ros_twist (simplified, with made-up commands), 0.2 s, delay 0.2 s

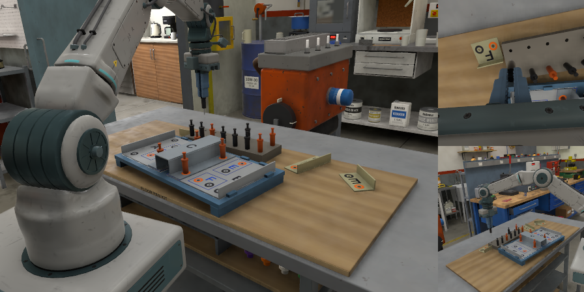R 693 121 1019, -1 1 -100, -33 -94 0, 8. Camera -271 -437 1254, 83 44 -35, 45 -89 -5

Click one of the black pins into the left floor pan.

twist: {linear: {x: -0.223, y: 0.050, z: 0.012}, angular: {x: 0.00, y: 0.00, z: 0.00}}
gripper: {position: 0.000}
